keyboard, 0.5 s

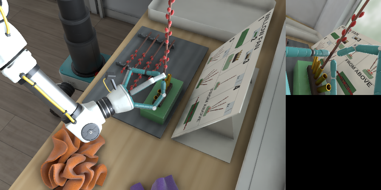R 64 631 531, 85 -4 52, 52 -2 -85, 22, tips 0 -17 167, 15 9 167, -15 9 168. Camera 788, -2 81 58, 100 2 0

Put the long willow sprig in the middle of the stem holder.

> a20 r4 s3 i7 e14 j2 middle -1 0 0
